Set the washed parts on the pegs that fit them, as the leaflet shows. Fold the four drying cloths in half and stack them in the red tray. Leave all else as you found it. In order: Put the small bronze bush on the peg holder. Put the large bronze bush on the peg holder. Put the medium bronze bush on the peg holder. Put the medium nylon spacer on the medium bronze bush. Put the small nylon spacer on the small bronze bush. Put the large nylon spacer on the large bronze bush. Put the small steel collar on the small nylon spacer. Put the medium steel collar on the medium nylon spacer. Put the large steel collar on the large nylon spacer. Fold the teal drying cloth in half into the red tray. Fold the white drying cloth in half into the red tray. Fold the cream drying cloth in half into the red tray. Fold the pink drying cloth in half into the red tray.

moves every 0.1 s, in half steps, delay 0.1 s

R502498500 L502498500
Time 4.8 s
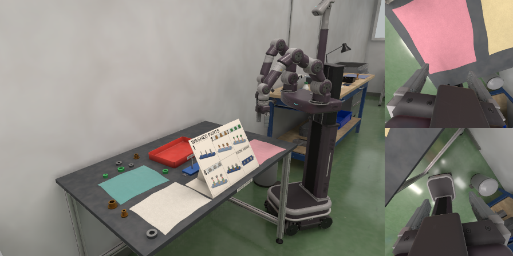C520 R631654756501600500479500598094e660534766 L608650657500600500479500598094e656545669

R502492500500500502500
R500484502499500504500
R495468503499500506500
R493448505499500510500
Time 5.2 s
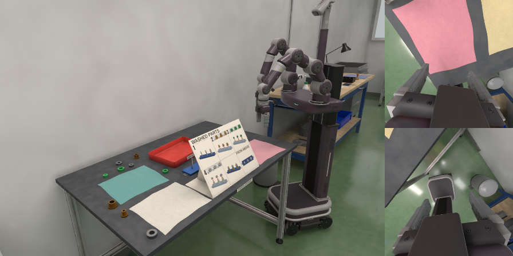C520 R631652756499600500479500598094e661533766 L608650657500600500479500598094e656545669

R489428505496500516500e560460521 Le500502500
R489416506495500518500e567454524 Le500504500
R487412506495500518500
R485410506497500520500
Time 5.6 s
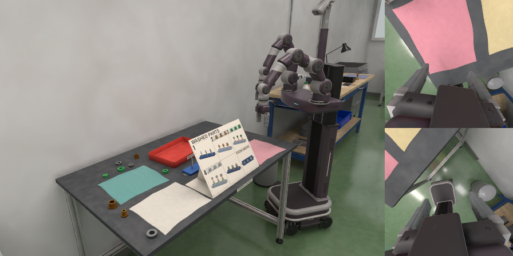C520 R628636757488599497479500598094e673525770 L608650657500600500479500598094e656545669

R485410506497500520500
R487408506497500518500
R487408506495500518500
R485408506495500520500
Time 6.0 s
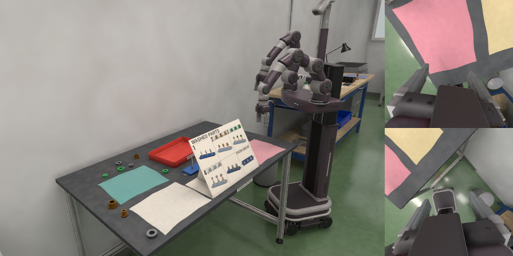C520 R625618758474597495479500598094e691520776 L608650657500600500479500598094e656545669

R485408506495500520500
R485408506497500518500
R485408508497500518500
R487408508497500520500
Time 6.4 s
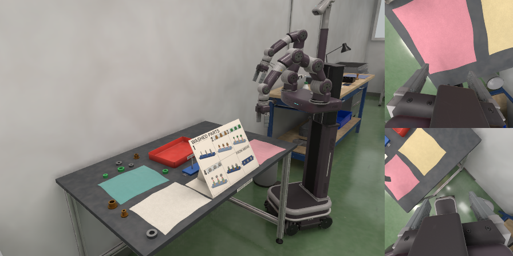C520 R621599759462592492479500598094e704519780 L608650657500600500479500598094e656545669

R487414506495500518500
R489422505496502516500e532514505
R491440505498502512500
R493460503499500510500
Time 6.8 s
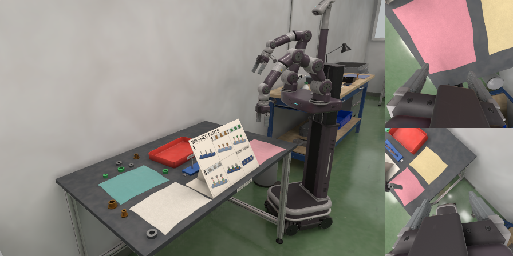C520 R619582760451586489479500598094e713520781 L608650657500600500479500598094e656545669

R496476501
hold
hold
hold
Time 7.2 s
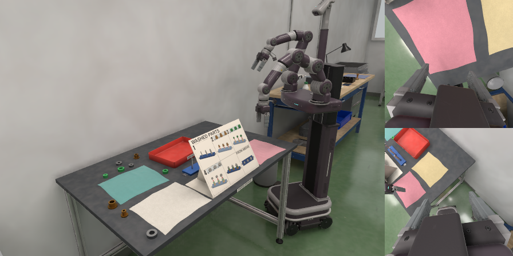C520 R618578761448585489479500598094e715522781 L608650657500600500479500598094e656545669

hold
hold
R504498501
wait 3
B499503500
B495509500
R504498499 B490518500
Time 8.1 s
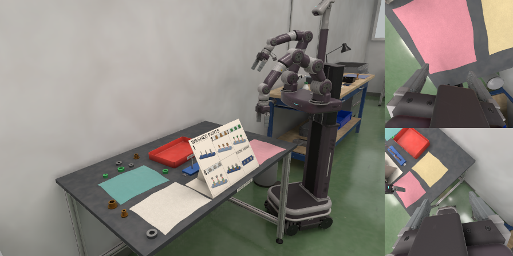C520 R618578760448585489479500598094e715522781 L608650657500600500479500598094e656545669

B485528500
B480537499
B476544499
B473551499
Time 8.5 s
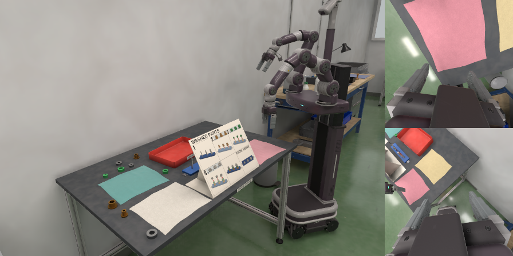C520 R628578750448585489479500598094e724522772 L617650646500600500479500598094e664545660

B470556500
B468560499
B467562499
B467563499
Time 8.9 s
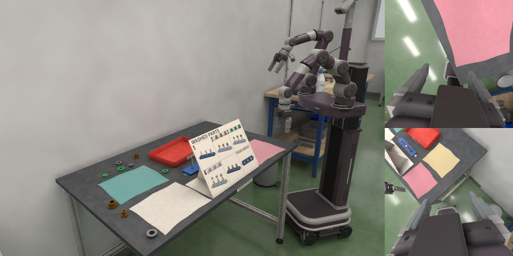C520 R645578730448585489479500598094e740522752 L634650626500600500479500598094e681545641

B467562500
B468559500
B470556499
B473550499
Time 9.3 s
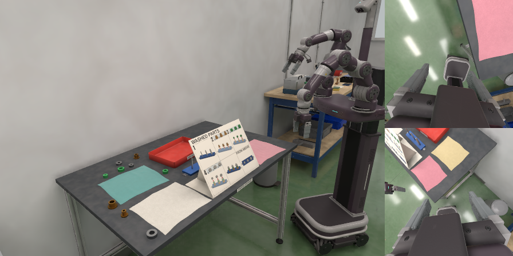C520 R664578707448585489480500598094e759522730 L653650603500600500479500598094e699545618

B477543499
B481535500
B486527500
B491518500
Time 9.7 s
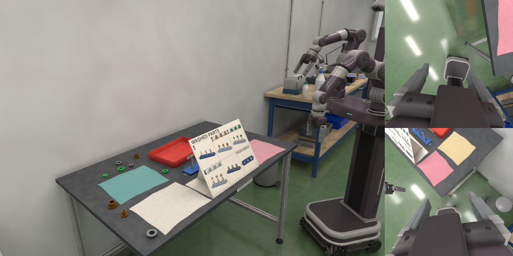C520 R677578692448585489480500598094e772522714 L666650589499600500480500598094e712545603

B496508500
B499503499
B502505497
B504509495
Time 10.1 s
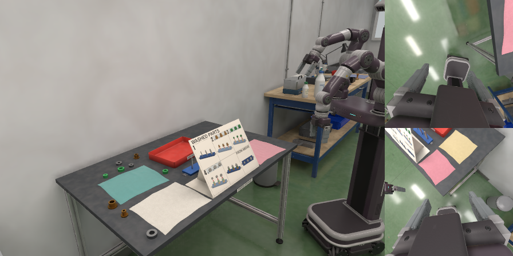C520 R678578690448585489480500598094e776522709 L667650586500600500480500598094e716545598

B506513493
B507518491
B508523489
B510526486
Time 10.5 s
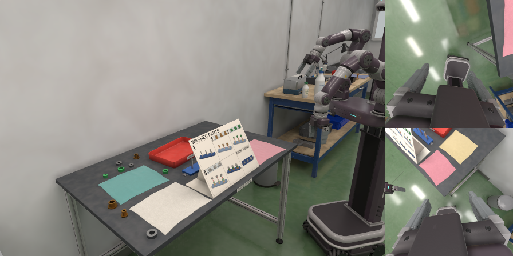C520 R678578686448585490482500598094e776522704 L664650582500600500482500598094e714545594

B512529484
B513533482
B515537481
B516541479
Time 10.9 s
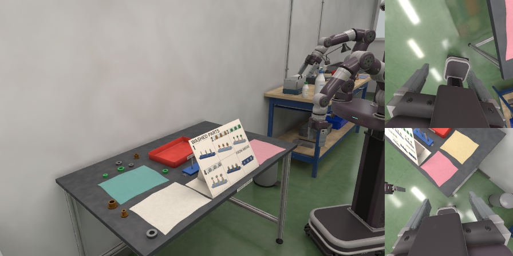C520 R677578677447585493487500599094e775522691 L658650574500600500487500599094e708545584

B518545477
B519548475
B521551473
B521553472
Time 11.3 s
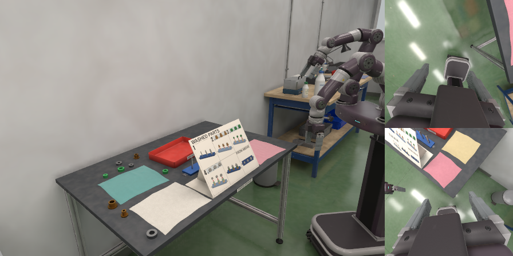C520 R674578663447585496494500600094e774522672 L649650562500600500493500600094e700545569

B523557470
B524560469
B525562468
B526563467
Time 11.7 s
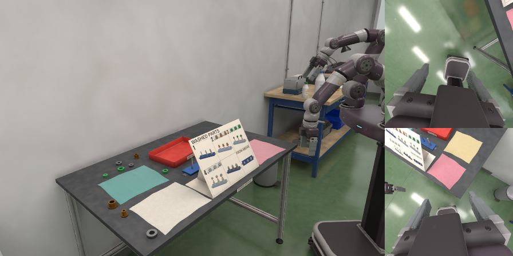C520 R670578647447585501502500600094e770522647 L636650548500600500502500600094e687545551

B527565465
B528567464
B529569464
B529570464
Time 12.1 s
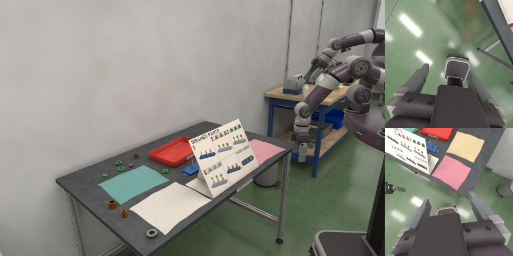C520 R663578629447585506512500599094e762522619 L619650534500600500512500599094e671545532

B530572462
B530572462
B530573462
B530573461
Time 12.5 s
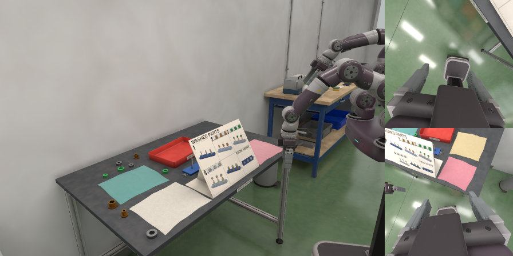C520 R653578609448585512523500597094e751522590 L599650520500600500523500597094e651545513

B531573461
B531573461
B530574462
B530572462
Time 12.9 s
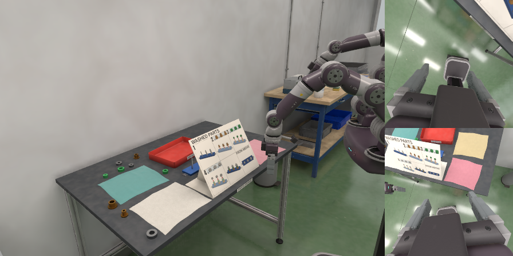C520 R641578591450585518534500594094e736522561 L577650508500600500534500594094e628545495

B530571463
B529570463
B528569464
B528568464
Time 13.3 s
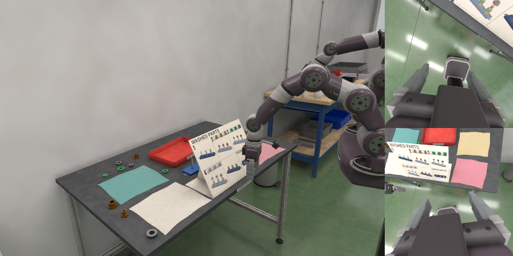C520 R627578574452585523544500590094e719522534 L555650499500600500544500590094e604545481

B527566465
B526564466
B526562467
B524559469
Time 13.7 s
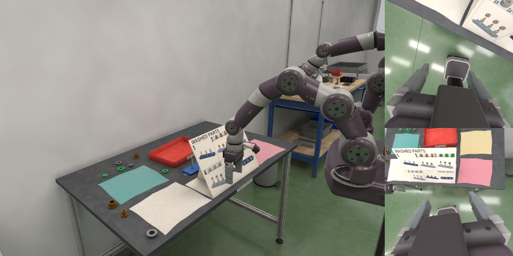C520 R614578561455585528553500585094e700522511 L534650493500600500553500585094e581545470

B523557471
B522555472
B521551473
B520548474
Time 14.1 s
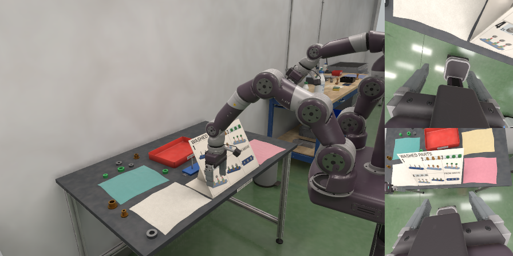C520 R600578550457585532560500580094e682522493 L516650489500600500560500580094e559545462

B518545476
B516542478
B515539480
B514535482
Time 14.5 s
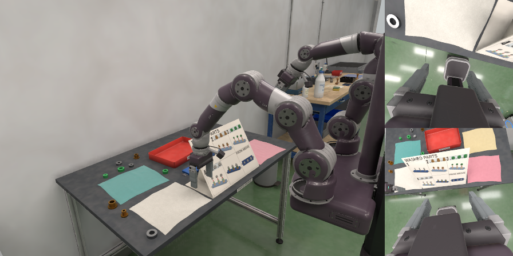C520 R590578543460585534565500576094e667522479 L501650488500600500565500576094e542545457

B512530484
B510527486
B509523488
B508519490
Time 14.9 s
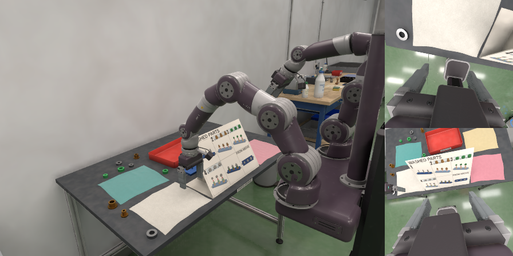C520 R582578538461585536568500573094e656522471 L491650487500600500568500573094e530545455

B506514492
B504510495
B502506497
hold
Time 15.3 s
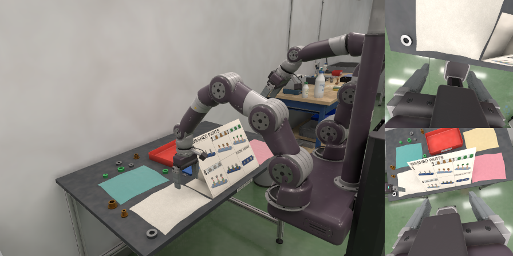C520 R578578536462585537570500572094e650522467 L486650487500600500570500572094e524545454

hold
hold
hold
hold
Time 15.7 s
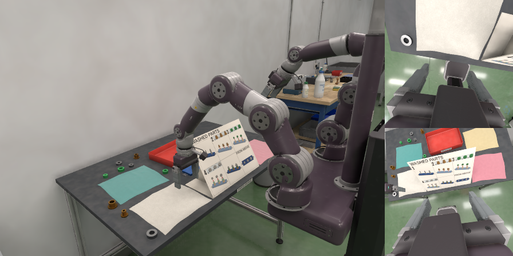C520 R579578536462585537570500572094e649522466 L487650487500600500570500572094e524545454

hold
hold
hold
L499500490500498500460
L497500477500494500460
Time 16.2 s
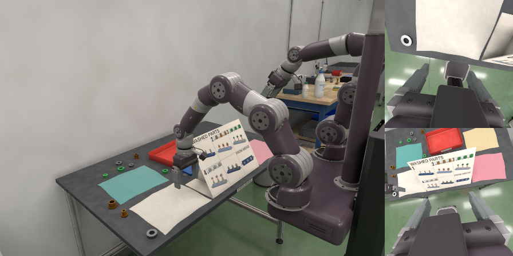C520 R579578536462585537570500572094e649522466 L486650487500600500570500572094e524545454

L494502459500486500468
L490506442500482500500
L485508425500476500500
L482508415500474500500
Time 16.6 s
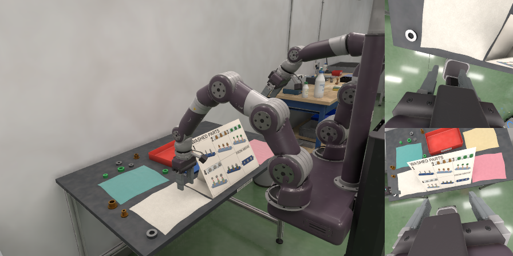C520 R579578536462585537570500572094e649522466 L485651480500600500564500577050e523544450

L483508409500472500500
L485510409498472500500
L487510411498472502500
L489510409498472502500
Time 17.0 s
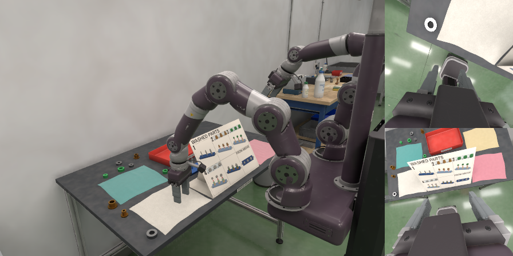C520 R579578536462585537570500572094e649522466 L481653462500600501547499588050e520543441

L497510409498472500500
L503510409498472500500
L511512411498472500500
L519512412498472502500
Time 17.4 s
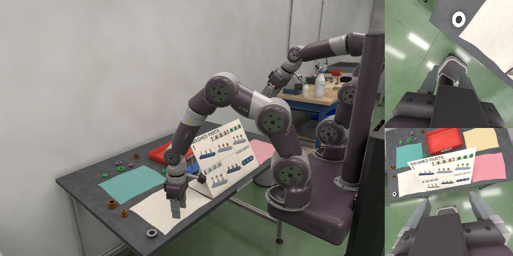C520 R579578536462585537570500572094e649522466 L480656443500600501529499596050e518542431

L529512413498472502500
L534512416498474500500
L542512419498476500500
L546512422498478500500
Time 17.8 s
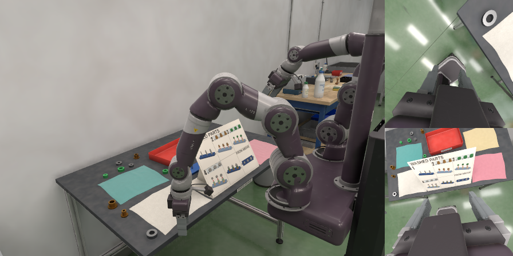C520 R579578536462585537570500572094e649522466 L485659425500600501509499600050e518541421

L551514425498480500500
L555514427498480500500
L560514432498480500500
L560512434498480500500
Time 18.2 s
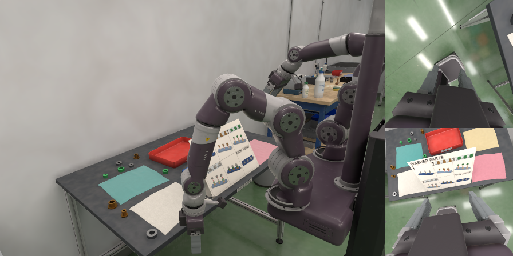C520 R579578536462585537570500572094e649522466 L495662409500600501494499600050e521540412

L562512434498480500500
L562512434498480500500
L564514434498480500500
L562512434498482500500
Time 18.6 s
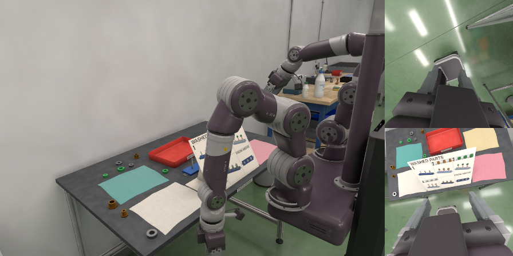C520 R579578536462585537570500572094e649522466 L507665396499600500479499598050e525541402

L557512440500484498500
L548510448500484498500
L534506462498488500500
L524504477498494500500
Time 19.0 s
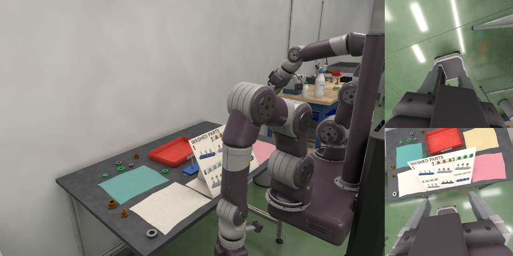C520 R579578536462585537570500572094e649522466 L519668383500600501467499595050e530542391

L511502492498498500500
hold
hold
L500498500
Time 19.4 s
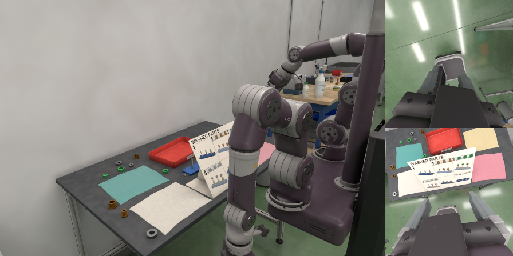C520 R579578536462585537570500572094e649522466 L522668380500600500464500593050e532543388

hold
hold
hold
hold
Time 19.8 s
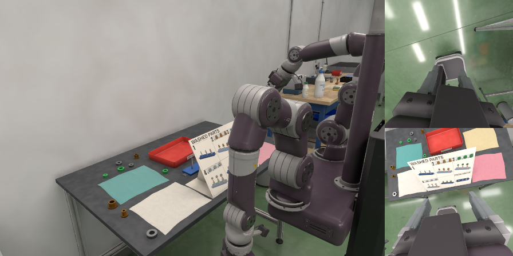C520 R579578536462585537570500572094e649522466 L522668380500600500465500594050e532543388

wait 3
B502501498
B507505492
B516510484
L495500503 B525515475
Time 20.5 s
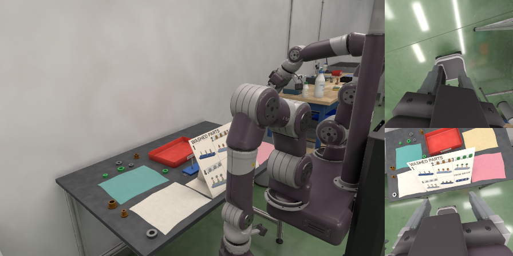C520 R579578536462585538571500571094e648522466 L519668382499600500466500594050e530543389

B533520467
B541525459
B548528453
B553531447
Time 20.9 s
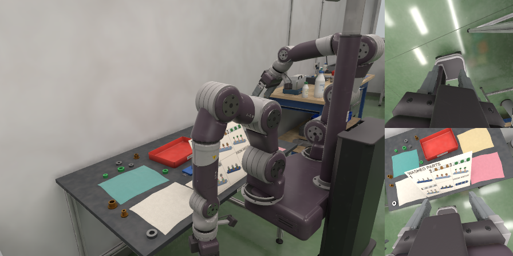C520 R572578543466585541578500563094e636521467 L497668395499600500476500597050e511543400

B557533443
B560535440
B562536438
B563536438
